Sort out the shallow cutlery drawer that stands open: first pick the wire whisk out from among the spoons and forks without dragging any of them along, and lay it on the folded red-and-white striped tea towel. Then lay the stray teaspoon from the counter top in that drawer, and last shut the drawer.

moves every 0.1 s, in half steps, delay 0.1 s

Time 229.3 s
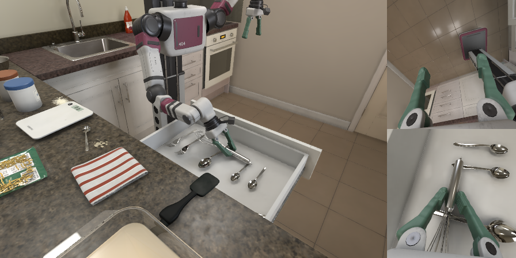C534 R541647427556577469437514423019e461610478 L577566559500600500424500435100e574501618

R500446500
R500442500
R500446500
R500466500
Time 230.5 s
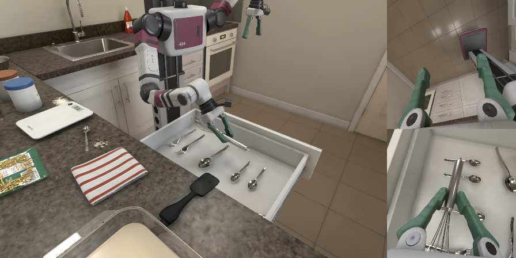C534 R531627420552577465432513428019e451603468 L577566559500600500424500435100e574501618

R420448451498520504500
R420448451498520504500
R420448449500518504500
R419450447500520504500
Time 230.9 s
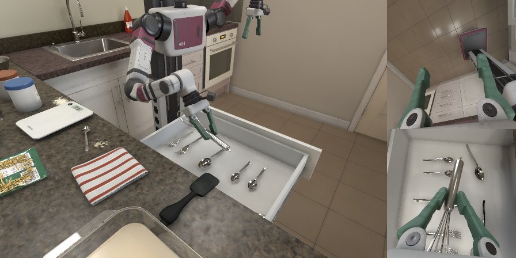C534 R513615409545579457422511438019e438592459 L577566559500600500424500435100e574501618

R419454447498520504500
R419458445498520504500
R419462441498522504500
R419468437500522506500
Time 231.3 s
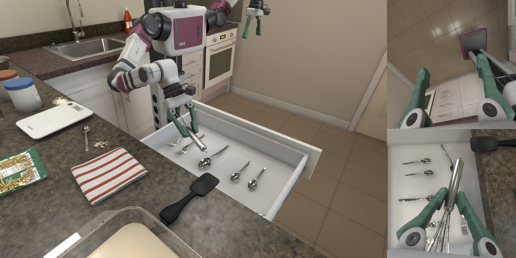C534 R497606399537579452414509449019e429583455 L577566559500600500424500435100e574501618

R419476433500522506500
R419486429498522504500
R419492427498524504500
R419496427500524506500
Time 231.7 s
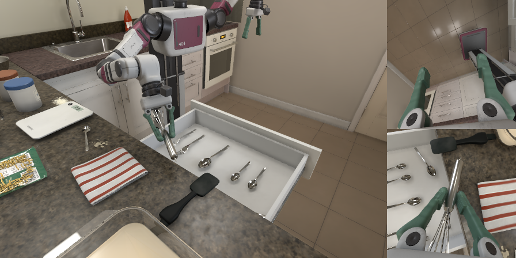C534 R477601382524581446406506466019e423572453 L577566559500600500424500435100e574501618

R419500429500524506500
R419502431498524504500
R419504433496524504500
R423504439496522506500
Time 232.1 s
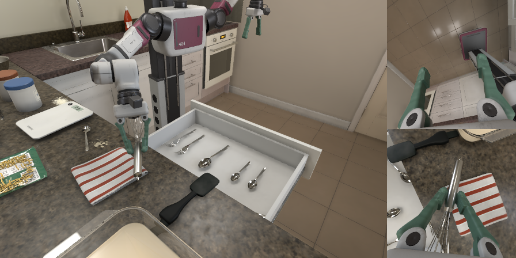C534 R459601367512581443401503484019e426566450 L577566559500600500424500435100e574501618

R431506447496520506500
R442506459498518504500
R456506470498514504500
R478504484
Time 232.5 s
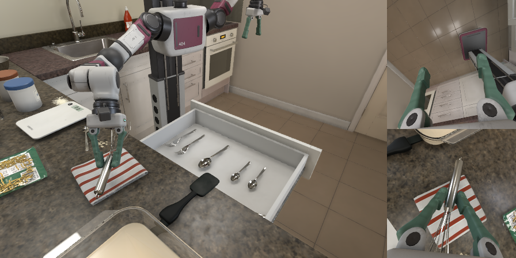C534 R445602356502581441400501498019e431561447 L577566559500600500424500435100e574501618

R496502496498502502500
hold
hold
hold
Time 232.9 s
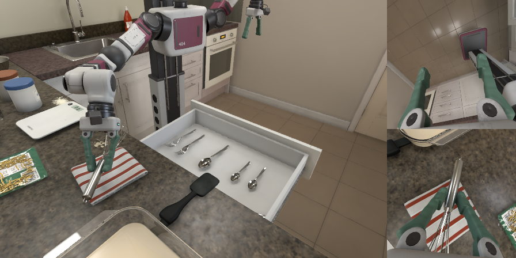C534 R443602355500580440400500500019e432561446 L577566559500600500424500435100e574501618

hold
R500522500
R500540500
R500538500
R500528502500500500515
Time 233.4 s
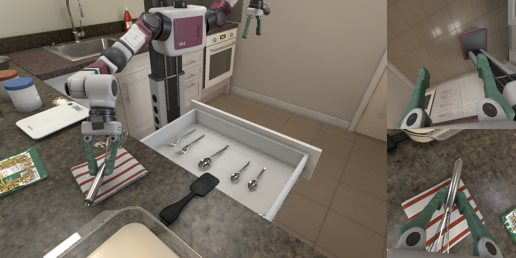C534 R443608355500580440400500500019e433563447 L577566559500600500424500435100e574501618

R500516502
R500508500
hold
hold
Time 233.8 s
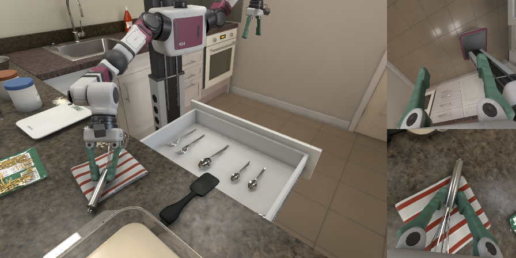C534 R443611355500580440400500500021e434564447 L577566559500600500424500435100e574501618

hold
hold
hold
hold
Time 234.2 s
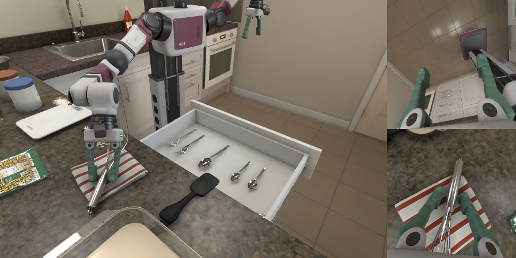C534 R443611355500580440400500500034e434564447 L577566559500600500424500435100e574501618

hold
R500476500500498498500
R498448502
R486426512504496500500
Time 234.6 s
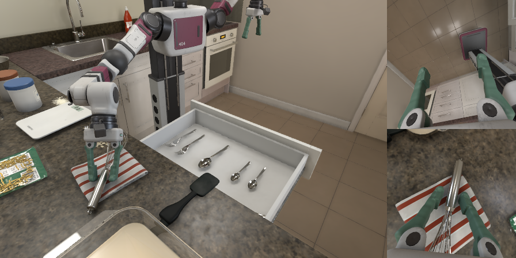C534 R443609355501580440400500499034e433563447 L577566559500600500424500435100e574501618

R472420528508492500500
R451434550512488500500
R435458567516484502494
R429482579520482502500
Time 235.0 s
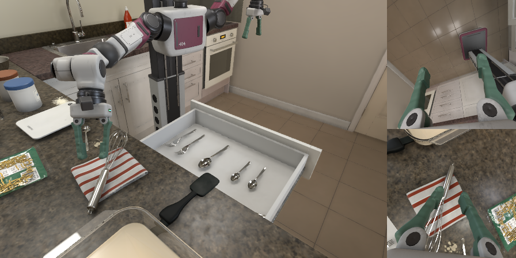C534 R435593362504584446400500492034e419556451 L578566559500600500424500435100e574501618

R431498585522482504500
R437510589522482504500
R443520591524482504500
R453524592524482504500
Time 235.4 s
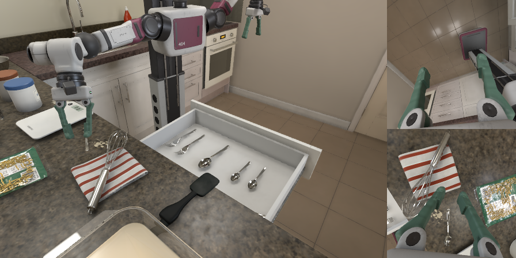C534 R422592378507590458402499481028e406552459 L577566559500600500424500435100e574501618

R465526588524484504500
R475534580524486504500
R483540570522486502500
R490544550514490502500
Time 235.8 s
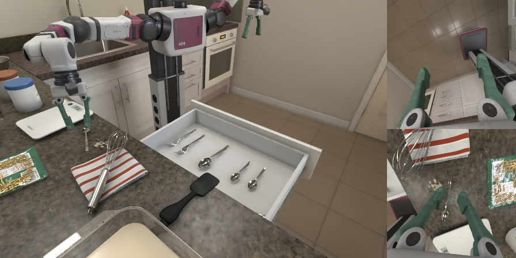C534 R414598397508596474405499469028e396540469 L577566559500600500424500435100e574501618

R494544528506494500500
R498530512
R500512504500500500500
hold
